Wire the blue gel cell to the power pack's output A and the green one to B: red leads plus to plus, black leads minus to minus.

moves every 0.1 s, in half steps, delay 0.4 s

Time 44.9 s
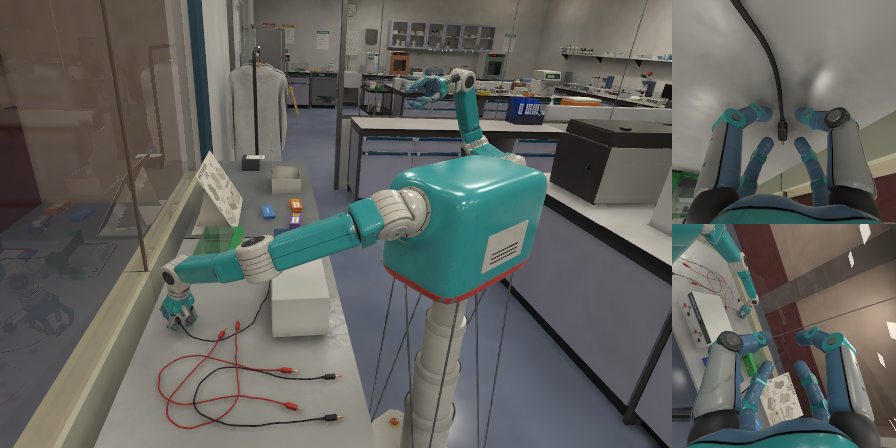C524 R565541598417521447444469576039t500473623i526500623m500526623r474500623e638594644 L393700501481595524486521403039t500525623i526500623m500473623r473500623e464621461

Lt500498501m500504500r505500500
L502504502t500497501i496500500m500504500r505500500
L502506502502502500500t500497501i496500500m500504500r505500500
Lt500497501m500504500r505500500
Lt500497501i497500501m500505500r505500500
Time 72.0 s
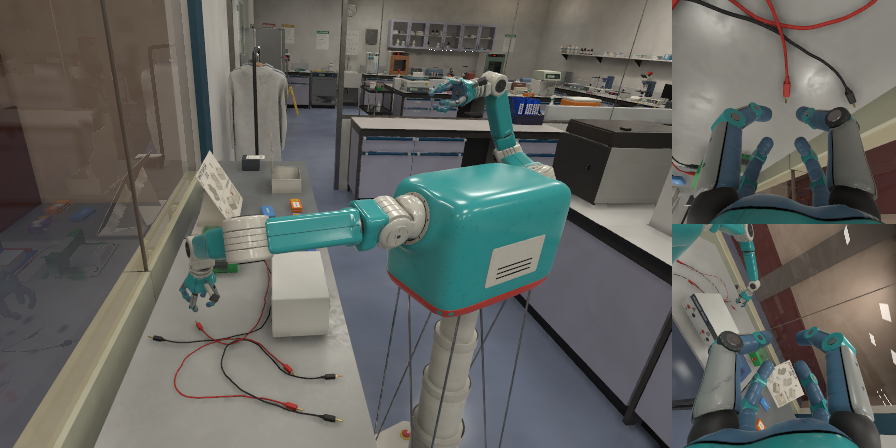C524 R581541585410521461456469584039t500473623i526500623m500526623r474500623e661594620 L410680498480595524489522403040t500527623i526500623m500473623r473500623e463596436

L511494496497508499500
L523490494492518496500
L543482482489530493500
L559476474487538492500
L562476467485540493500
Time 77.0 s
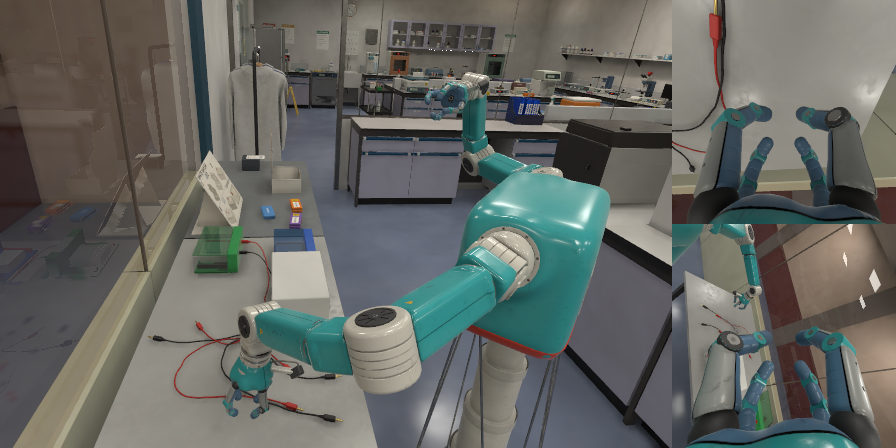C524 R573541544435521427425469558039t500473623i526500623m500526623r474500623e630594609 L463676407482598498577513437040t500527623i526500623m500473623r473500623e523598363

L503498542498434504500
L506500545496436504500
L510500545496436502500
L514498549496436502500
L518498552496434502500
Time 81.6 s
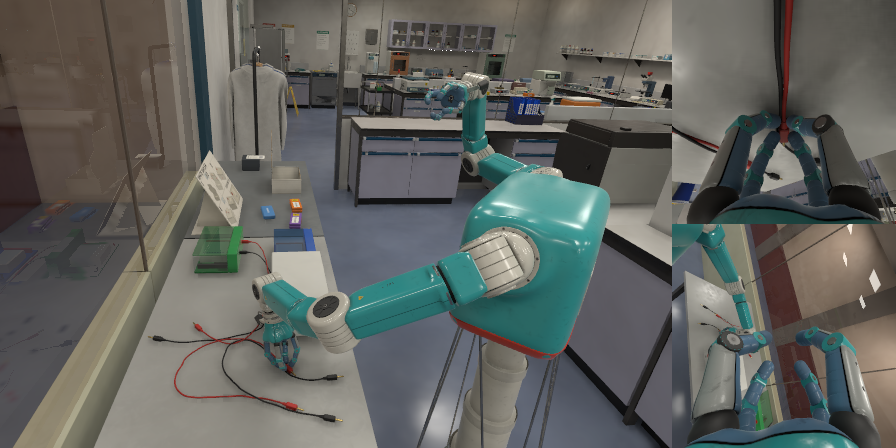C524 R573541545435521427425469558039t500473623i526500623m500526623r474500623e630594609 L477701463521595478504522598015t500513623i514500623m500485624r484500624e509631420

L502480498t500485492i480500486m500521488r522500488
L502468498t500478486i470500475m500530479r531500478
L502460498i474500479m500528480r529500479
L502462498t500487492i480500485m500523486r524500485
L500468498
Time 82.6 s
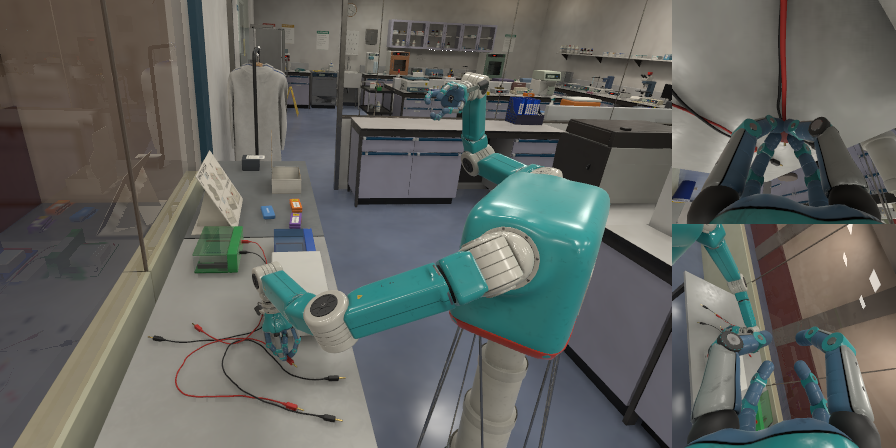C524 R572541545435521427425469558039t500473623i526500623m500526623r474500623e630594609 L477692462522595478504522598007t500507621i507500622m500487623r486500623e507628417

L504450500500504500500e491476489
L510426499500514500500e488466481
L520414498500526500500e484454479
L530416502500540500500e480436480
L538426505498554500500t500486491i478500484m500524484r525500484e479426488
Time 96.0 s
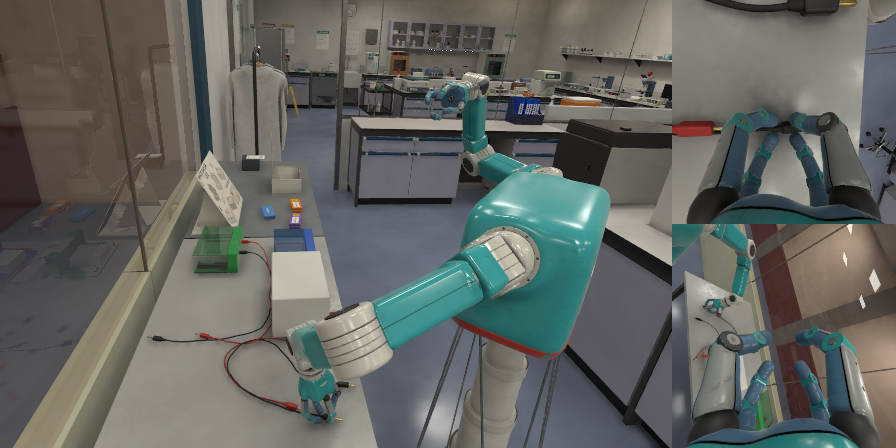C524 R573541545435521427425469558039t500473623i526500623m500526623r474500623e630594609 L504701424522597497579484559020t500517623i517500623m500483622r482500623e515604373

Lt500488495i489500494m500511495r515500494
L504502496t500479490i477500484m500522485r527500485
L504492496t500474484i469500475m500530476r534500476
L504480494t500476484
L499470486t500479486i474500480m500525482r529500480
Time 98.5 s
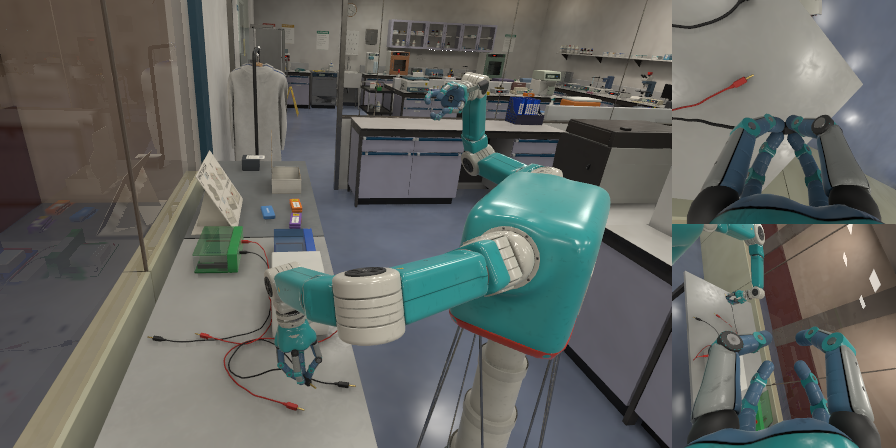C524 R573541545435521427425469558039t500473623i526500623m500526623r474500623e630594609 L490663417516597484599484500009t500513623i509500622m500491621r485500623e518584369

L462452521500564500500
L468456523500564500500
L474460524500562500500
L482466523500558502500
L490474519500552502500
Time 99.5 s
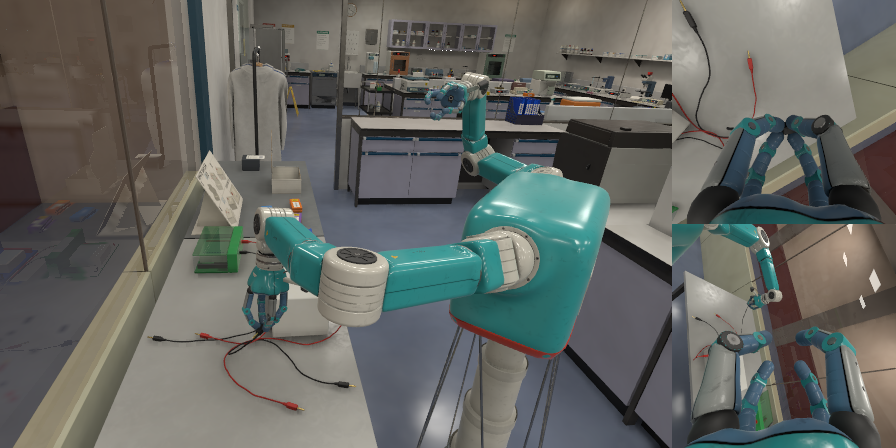C524 R573541545435521427425469558039t500473623i526500623m500526623r474500623e630594609 L471639427491597479539484409009t500513623i509500622m500491621r485500623e513582377

hold
B503500497
B511500487
B523499471
L495500508 B534499456
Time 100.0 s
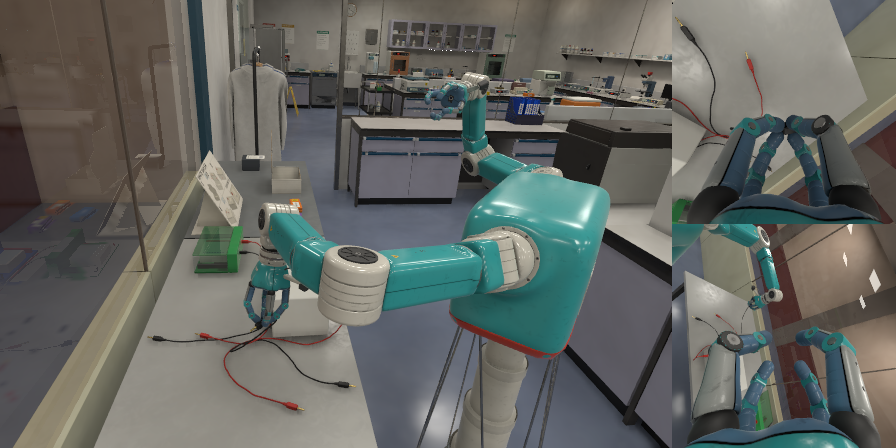C524 R572541545435521427425469558039t500473623i526500623m500526623r474500623e630594609 L471638428488597480526484405009t500513623i509500622m500491621r485500623e513581376

R496502510 B544498445
L496498504 B552497435
B558495431
R501498506 L500498504 B560494433
B560493434
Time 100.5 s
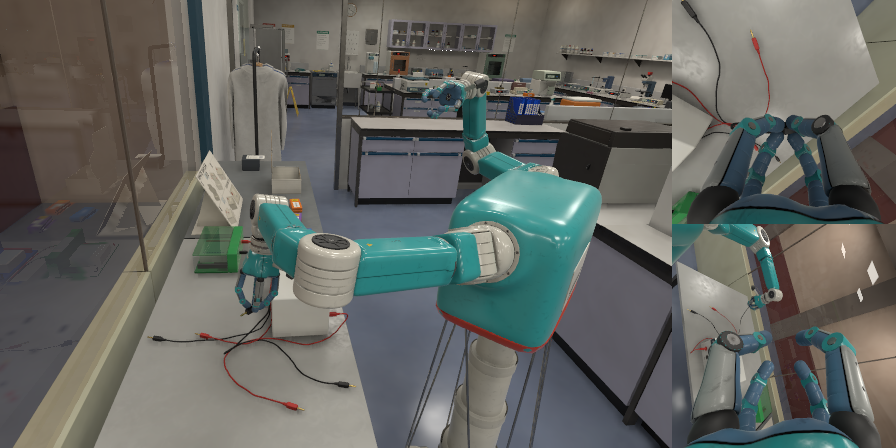C524 R570541553430521432429468563039t500473623i526500623m500526623r474500623e632594614 L461638444486597481520484403009t500513623i509500622m500491621r485500623e499581390

B558491443
B553489458
B545488471
B534487482
R502496490 L501496488 B522486496
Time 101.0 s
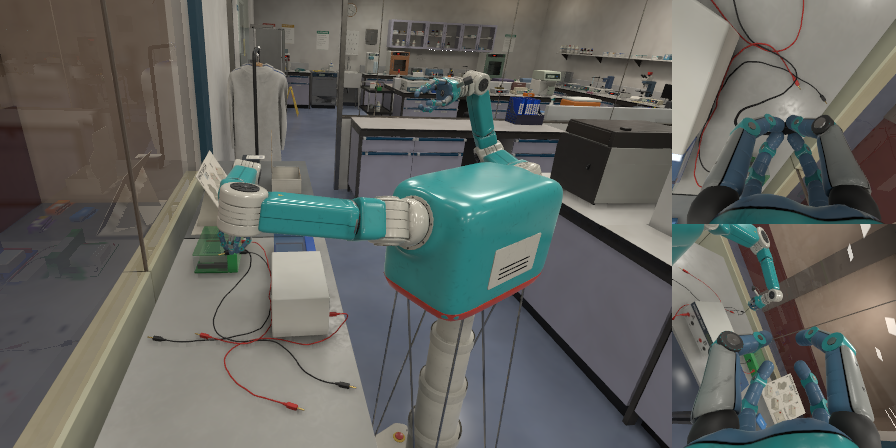C524 R571541585413521455450469581039t500473623i526500623m500526623r474500623e647594624 L434638512482597486491484402009t500513623i509500622m500491621r485500623e456581448

L503494488 B510484511
hold
hold
hold
hold
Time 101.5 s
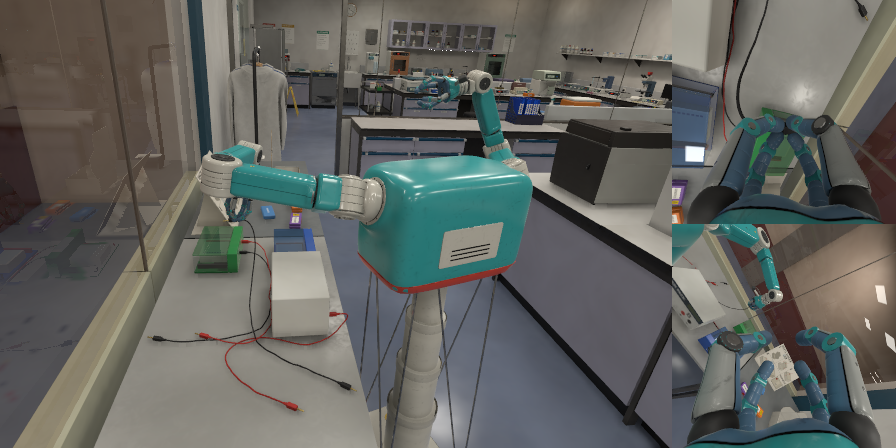C524 R573541607407521471466469589039t500473623i526500623m500526623r474500623e656594631 L426639559479597488474483405009t500513623i509500622m500491621r485500623e436581492

hold
hold
hold
hold
R500498500
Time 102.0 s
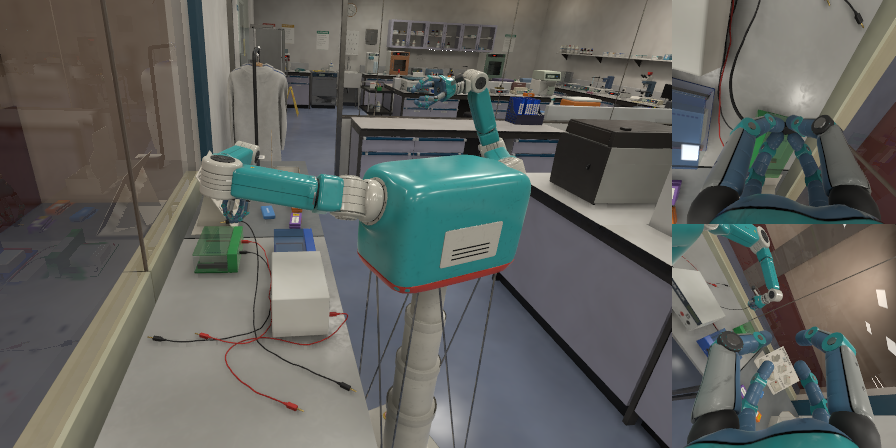C524 R570541607408521468463469587039t500473623i526500623m500526623r474500623e652594635 L425638554480597488477484404009t500513623i509500622m500491621r485500623e436581488

B500500500
hold
hold
R505496496 L503496497
R508496492 L503494497
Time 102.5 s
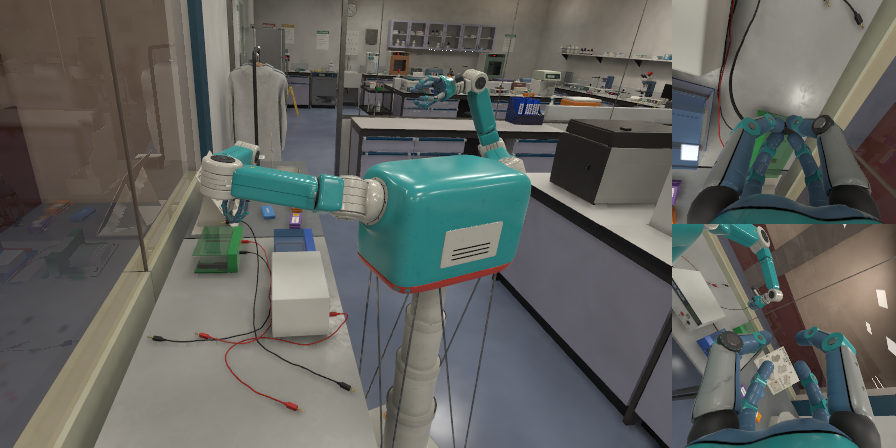C524 R570541607408521468462469587039t500473623i526500623m500526623r474500623e651594635 L425638554480597488477484404009t500513623i509500622m500491621r485500623e437581488

hold
hold
L500514515
L500530529
L497550543500502500500
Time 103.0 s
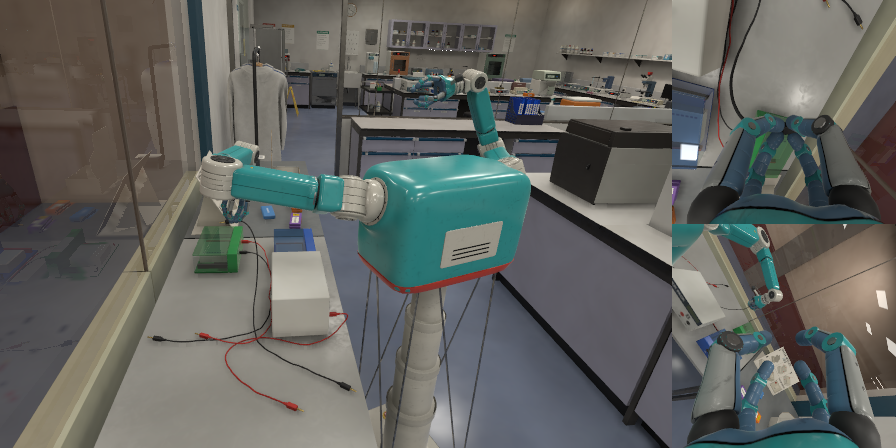C524 R570541607408521467462468587039t500473623i526500623m500526623r474500623e651594636 L424638554480597488477484404009t500513623i509500622m500491621r485500623e437581488

L490564551500504500500
L478574545500506500500
L467578530500510500500t500482489i478500484m500520486r526500484
R500496496 L455576507503512501500t500480487i475500481m500523483r528500481
L444572488503512501500t500478485i473500478m500526480r531500478
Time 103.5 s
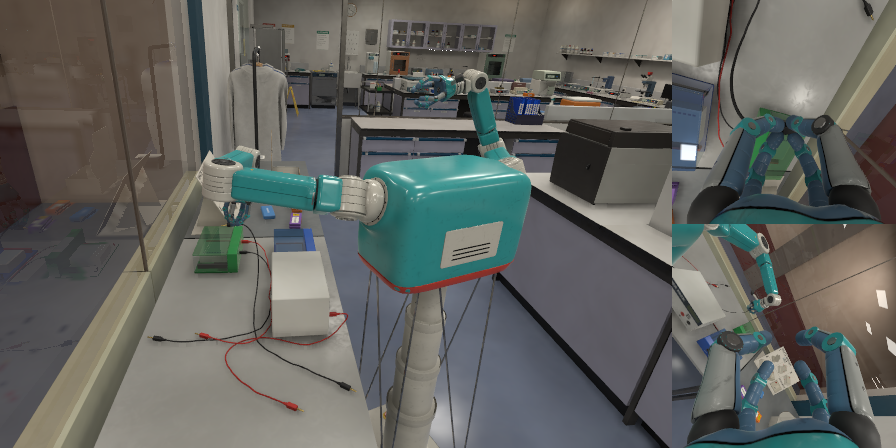C524 R570541607408521468462469587039t500473623i526500623m500526623r474500623e652594635 L424645560480597488477483404009t500513623i509500622m500491621r485500623e436586495

L440566474502514499500t500477484i472500477m500527479r532500476
L440562468500514500500
L441562465501514502500t500479486i475500480m500524482r529500479
R501498497 L445566466503514501500t500482489i479500485m500520486r525500484
L453574469500510500500t500483490i480500486m500519487r524500485e504530505
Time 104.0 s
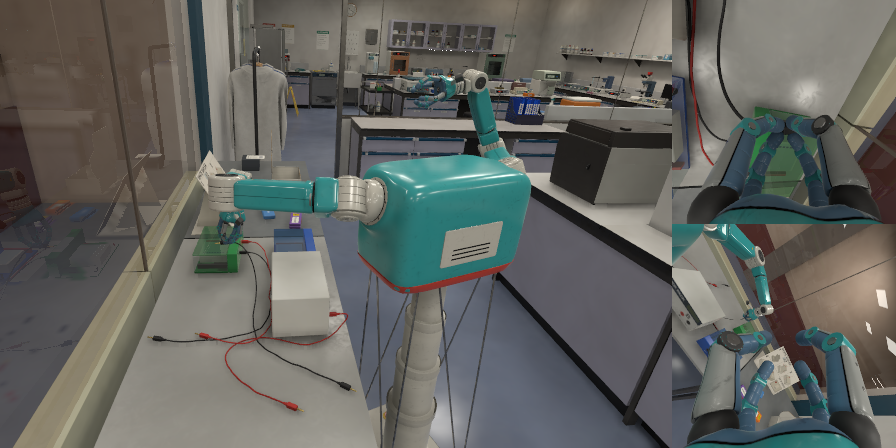C524 R570541607408521468462469587039t500473623i526500623m500526623r474500623e652594635 L413666566479597490468483407008t500512623i509500621m500491621r485500623e436597502

L460578474500508500500t500482489i478500485m500520486r525500484
L471568485t500480487i476500481m500523483r528500480
L482556490t500478485i473500478m500526480r531500477
L491540495t500477484i472500477m500527479r532500476
L497526497t500482489i478500485m500520486r526500484
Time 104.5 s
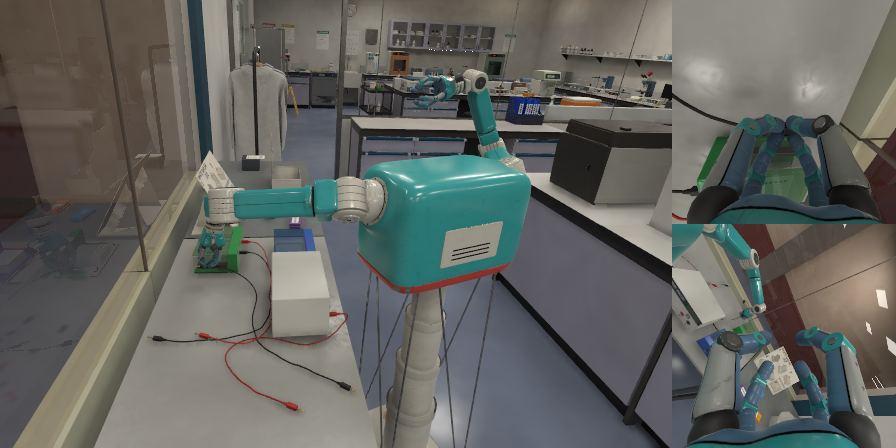C524 R570541607408521468462469587039t500473623i526500623m500526623r474500623e652594635 L399683558478597493457484411008t500512623i509500621m500491621r485500623e436605501

L499512498t500483490i480500486m500519487r524500485
hold
hold
Lt500483490i480500486m500518488
L500494500t500490494i488500492m500511493r516500491
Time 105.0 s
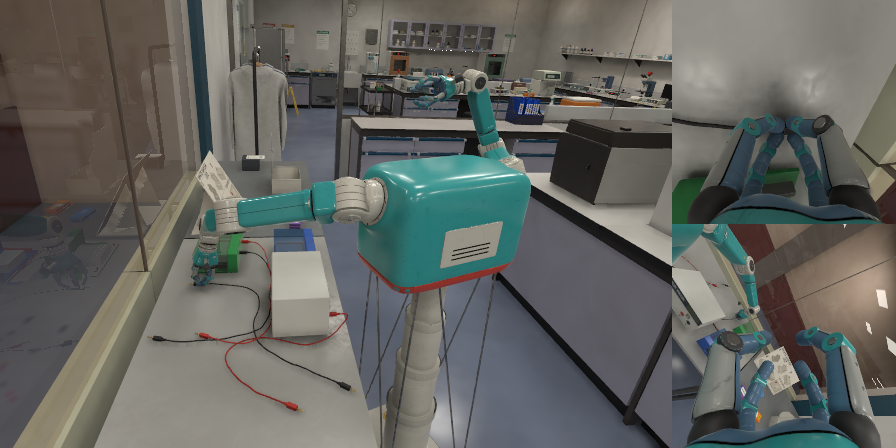C524 R570541607408521468462469587039t500473623i526500623m500526623r474500623e652594635 L393700555478597493455484412008t500512623i508500621m500491621r485500623e439614505

Lt500503498i505500498m500495499r501500497
L500494500t500513500i516500501m500484502r490500500
L501494497t500514501i518500502m500482503r488500501
L502490499t500513501i517500503m500484503r487500501
L502484499t500505500i508500501m500493501r494500501
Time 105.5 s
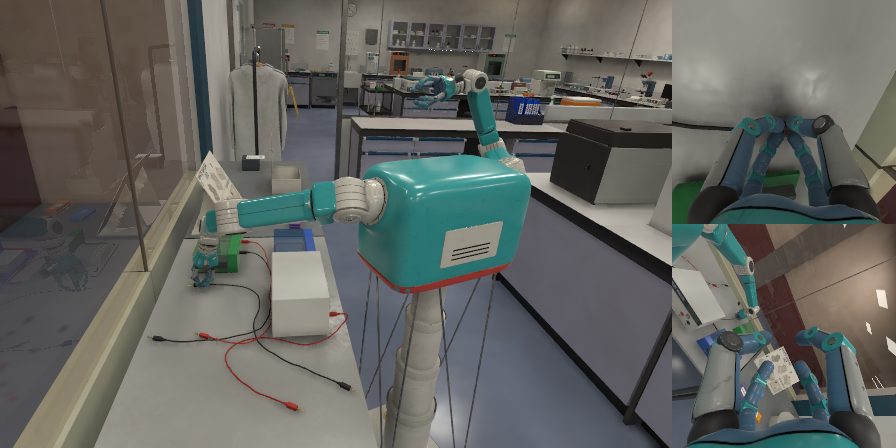C524 R570541607408521468462469587039t500473623i526500623m500526623r474500623e652594635 L393700555478597493455483412009t500513623i509500622m500491621r485500623e439614505

L501476497t500501500i502500500m500498500r498500500
L507460486502494499500t500498500r501500500
L518446472506486499500i499500500
L532444444512472497500t500499500
L543450419515460495500
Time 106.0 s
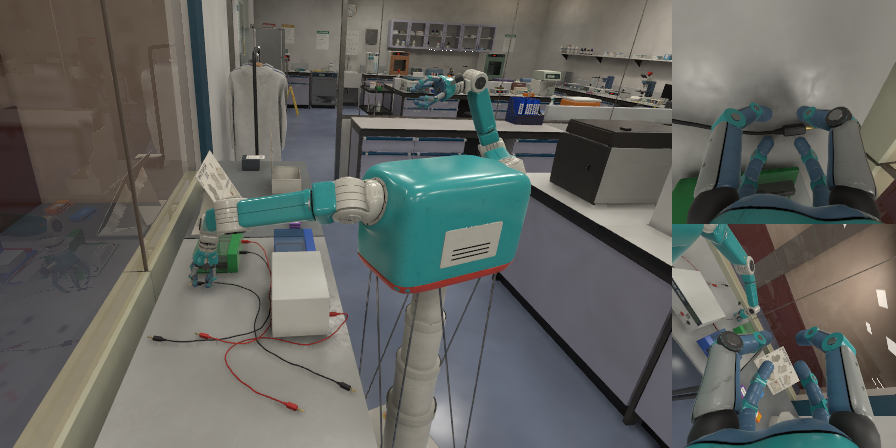C524 R570541607408521468462469587039t500473623i526500623m500526623r474500623e652594635 L393699555478597493455483412042t500528623i527500623m500473623r473500623e438613504

L548460402518452496500
L550470392519448498500
L549478386520448500500
L544482384519448503500
L537484382517450503500
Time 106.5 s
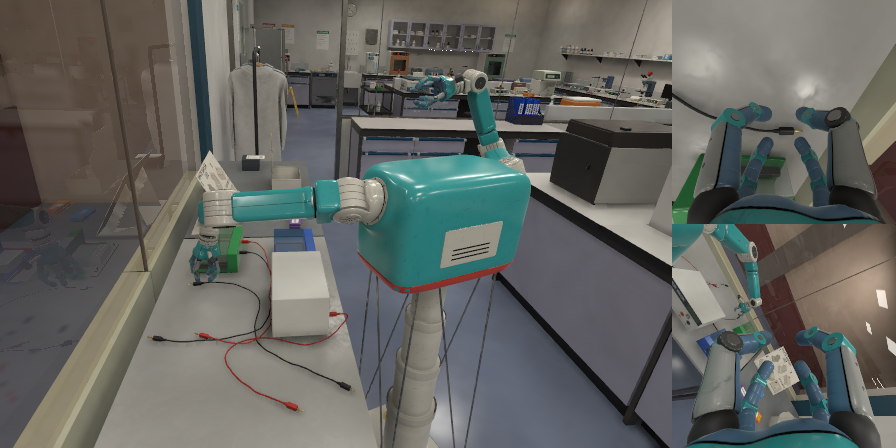C524 R570541607408521468462469587039t500473623i526500623m500526623r474500623e651594635 L399686544480598497473491404040t500526623i527500623m500473623r473500623e436601487

L533486382518450505500
L528492391517452508500
L522498402514458507500
L517504426509470505500
L511510451505482502500
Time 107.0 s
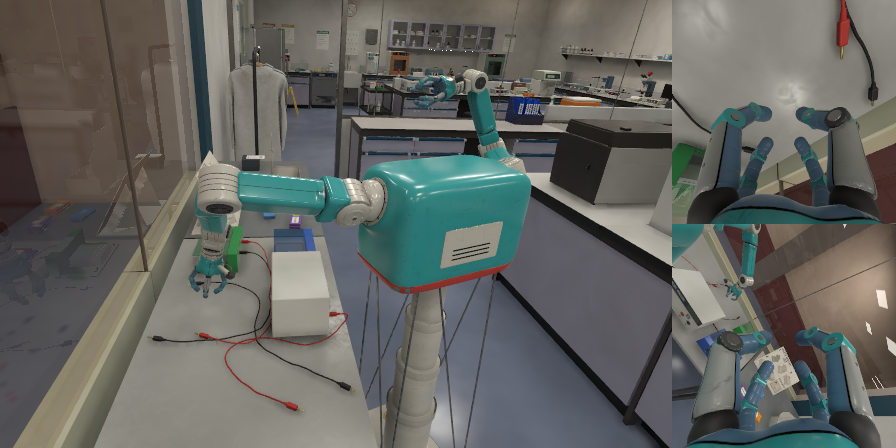C524 R570541607408521468462469587039t500473623i526500623m500526623r474500623e651594635 L411681514477597505520509402040t500526623i527500623m500473623r473500623e443578464

L504508474
hold
hold
hold
L503516497500504500500
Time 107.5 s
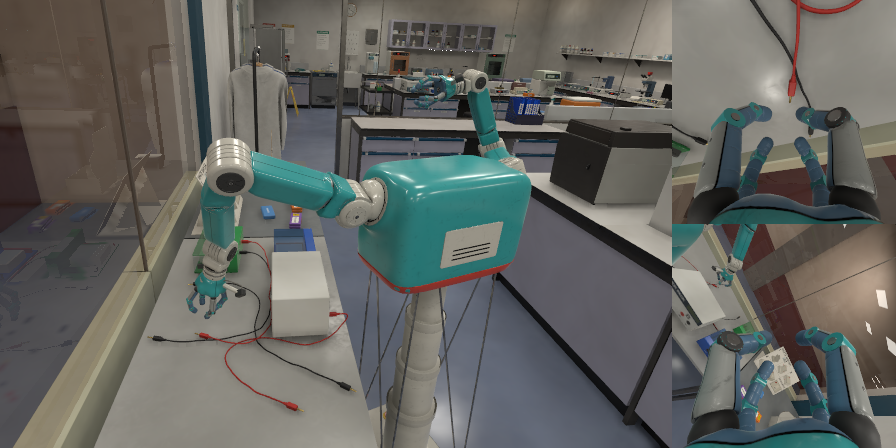C524 R570541607408521468462469587039t500473623i526500623m500526623r474500623e651594635 L417681491470595507549522415040t500526623i527500623m500473623r473500623e450566459

L506536493500510500500
L507556492500514500500
L505564491501514502500
L506558493501510502500
L505544496
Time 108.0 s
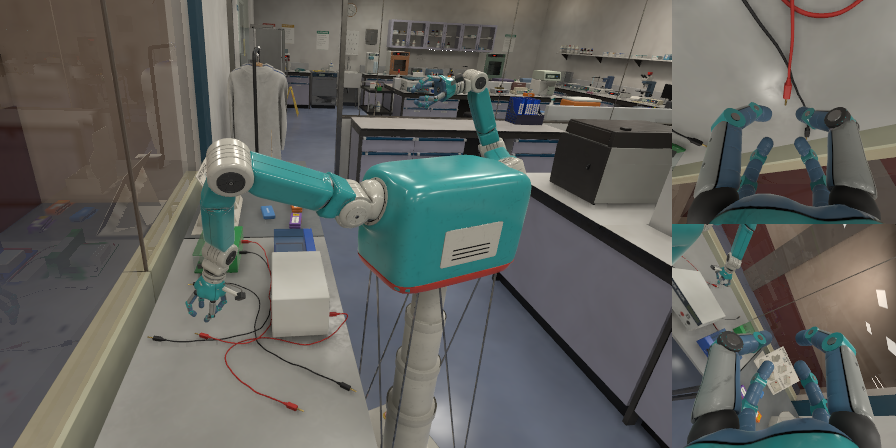C524 R570541607408521468462469587039t500473623i526500623m500526623r474500623e652594635 L417683490470595507548522415040t500526623i527500623m500473623r473500623e449567459

L503530497500502500500
L501518497
L500508500
Lt500502501
hold
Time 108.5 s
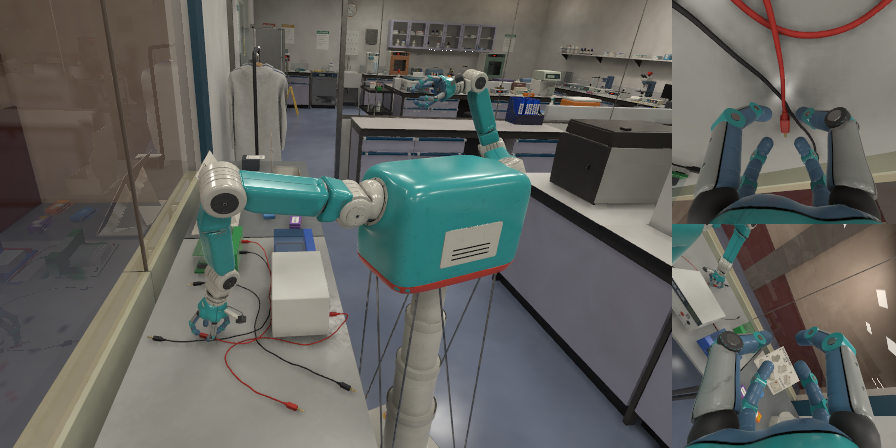C524 R570541607408521468462469587039t500473623i526500623m500526623r474500623e652594635 L418698488471595511540522411040t500526623i527500623m500473623r473500623e445580460

Lt500503502i502500501
Lt500499502i498500501m500504500r504500500
L499506503500498500500t500498501i497500501m500505500r505500500
L499504503t500497501i497500501
L497504503502498499500t500496501i496500501m500505500r505500500
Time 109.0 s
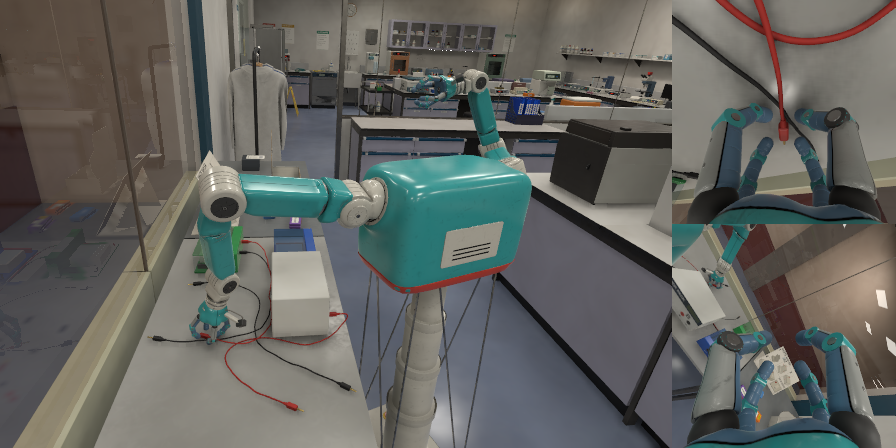C524 R570541607408520468463469587039t500473623i526500623m500526623r474500623e652594635 L418700488471595510539522411038t500524622i525500622m500473623r473500623e444581460

Lt500497501i496500501m500505500r505500500
Lt500497501i496500501m500505500r505500500
L498504501t500496500i496500500m500505500r505500500
L498504501t500496500i495500500m500505500r505500500
L498504501t500496501m500505500r505500500
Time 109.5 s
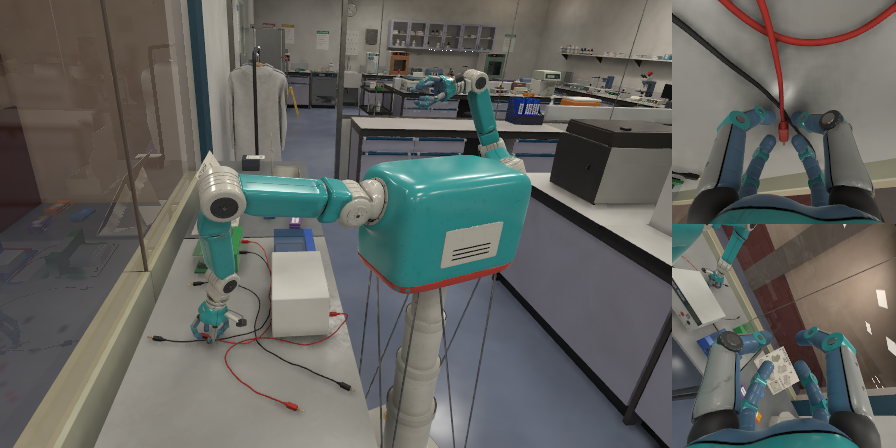C524 R570541607408521468462469587039t500473623i526500623m500526623r474500623e652594635 L418700488471595510540521411027t500519623i520500623m500478623r479500623e444581460

Lt500497501i496500501m500503500r503500500
Lt500497501i496500501m500500499r500500499
Lt500497498i494500497m500509496r508500496
Lt500487493i482500489m500523488r522500488
Lt500480486i472500478m500533478r532500478
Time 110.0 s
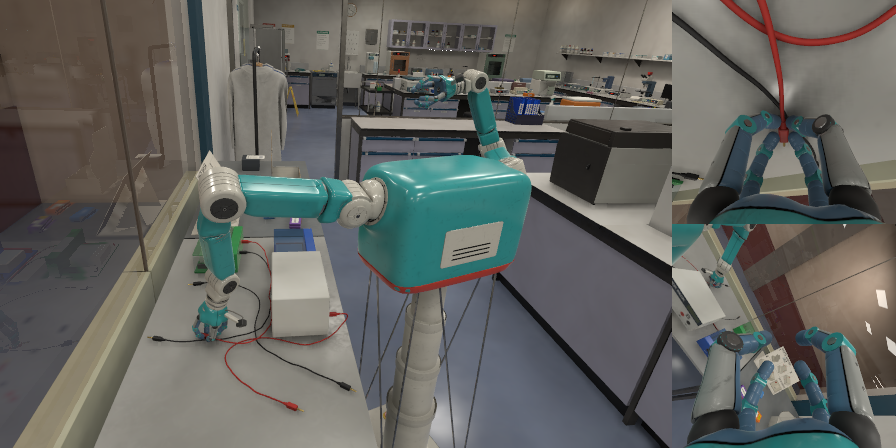C524 R570541607408521468462469587039t500473623i526500623m500526623r474500623e652594635 L418700488471595510541522411015t500512622i514500623m500484624r484500624e444582460

L498500501t500478485i470500476m500534475r534500475
L498492501t500479485
L500480500i473500478
L500468500t500485489i475500481m500531478r531500478
L500462500t500489493i480500487m500526484r525500484
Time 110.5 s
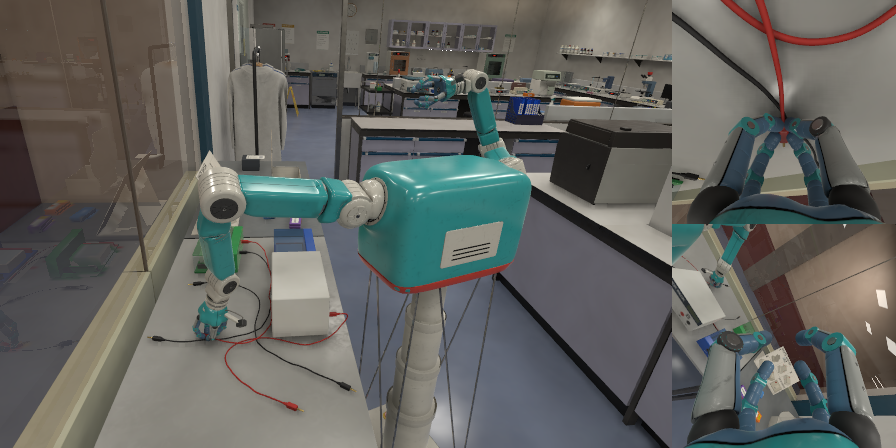C524 R570541607408521468462469587039t500473623i526500623m500526623r474500623e652594635 L418700488471595510540522411010t500509622i509500621m500486623r487500623e444582460

L500462500
L500468500
L500480500i480500486
hold
hold
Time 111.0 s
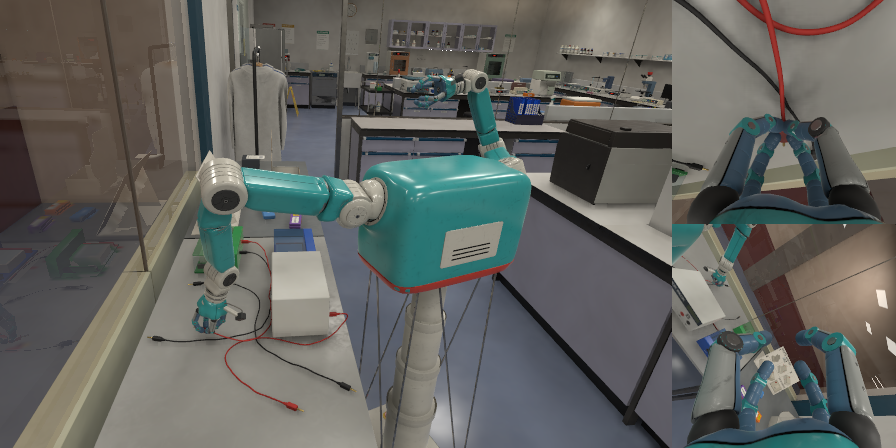C524 R570541607408521468462469587039t500473623i526500623m500526623r474500623e652594635 L418694488471595510541522411007t500507621i509500621m500486623r487500623e446577459

hold
L502480505
L507460515500498500500
L508440527500496500500
L511428539500496500500e523458492
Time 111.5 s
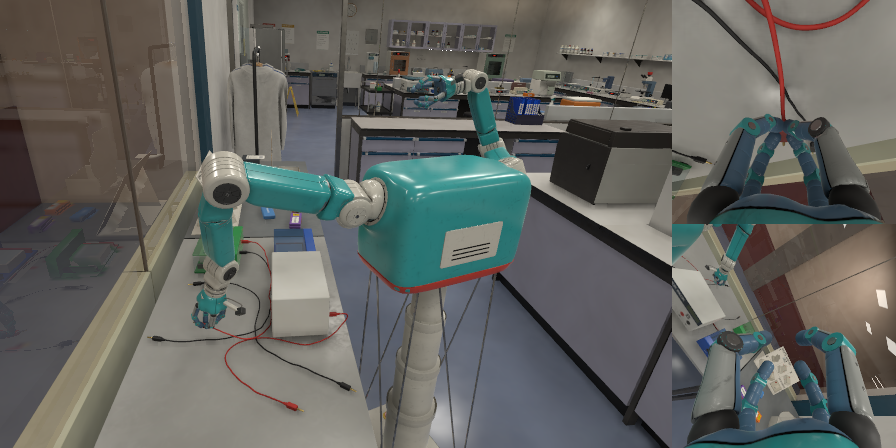C524 R570541607408521468462469587039t500473623i526500623m500526623r474500623e652594635 L418691488471595510540522411007t500507621i509500621m500486623r487500623e447573459

L512422552500494500500
L514426564500492500500
L512436576500492500500
L511450587500492500500
L510466594500490500500
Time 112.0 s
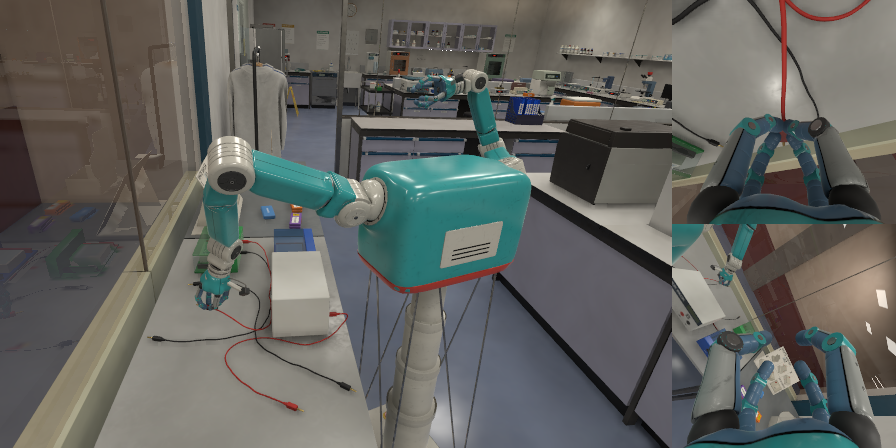C524 R570541607408521468462469587039t500473623i526500623m500526623r474500623e652594635 L420677496470595509543522412007t500507621i509500621m500486623r487500623e451565458

L509478597500490500500
L508488600500490500500
L508494601501492502500
L515498601501492502500
L520502598500490500500
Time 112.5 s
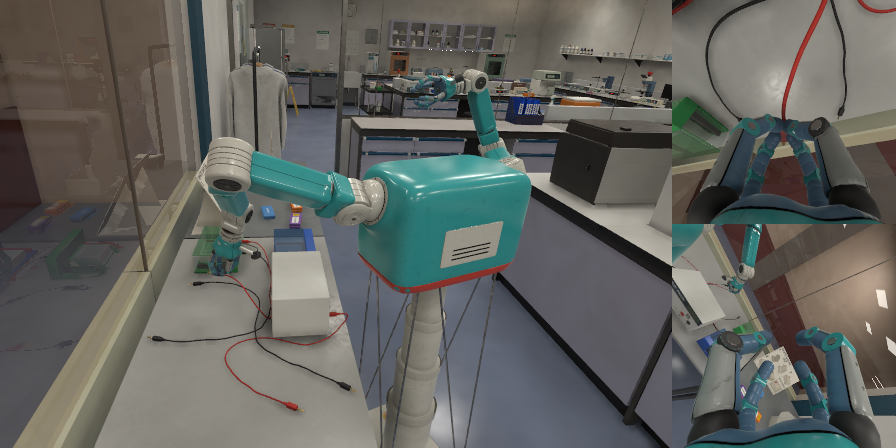C524 R570541607408521468463469587039t500473623i526500623m500526623r474500623e652594635 L423664519470595507551522417007t500507621i509500621m500486623r487500623e450565460

L528502597500488500500
L538502595501490502500
L550502587501490502500
L561500578501488502500
L573496566501488502500
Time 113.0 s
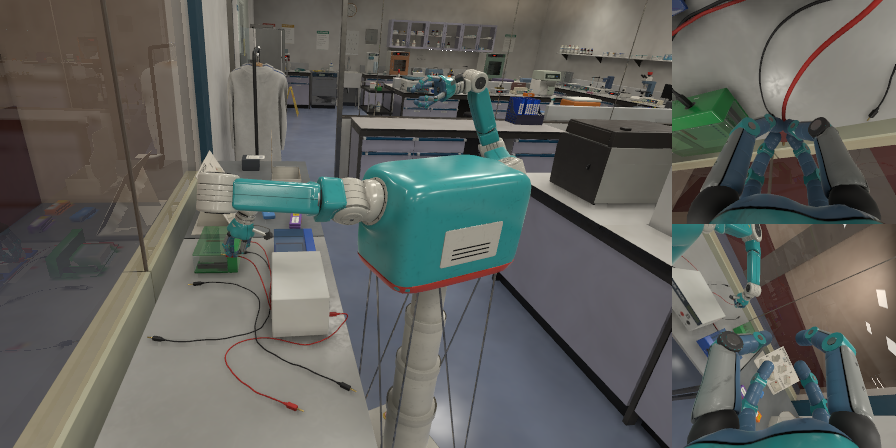C524 R570541607408521468463469587039t500473623i526500623m500526623r474500623e652594635 L427663546470595504558522422007t500507621i509500621m500486623r487500623e438586474

L585494556500490500500e509532588
L592494544500490500500
L595492536500490500500
L599492525500490500500
L600492518500490500500e526516576
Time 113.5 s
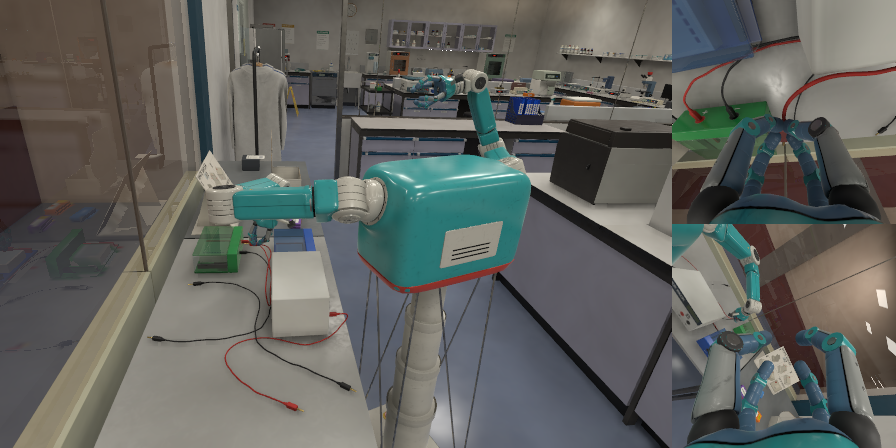C524 R570541607408521468463469587039t500473623i526500623m500526623r474500623e652594635 L443664568468595501566523429007t500507621i509500621m500486623r487500623e436603498

L602492513500490500500e527492580
L601492509500490500500e528468582
L602494502500492500500e536462585
L600494499500492500500e541462582
L592494496500494500500e547472575
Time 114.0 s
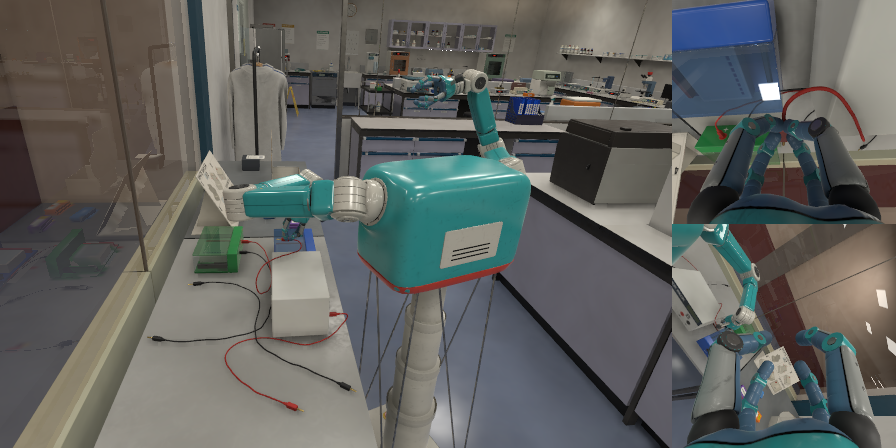C524 R570541607408521468462469587039t500473623i526500623m500526623r474500623e651594635 L470663577468595498573523435007t500507621i509500621m500486623r487500623e441609519

L583496493500494500500t500487491i479500485m500527482r527500482e544478564
L564498495e537482549
L545496497499498498500e531490534
L524496496499498498500
hold
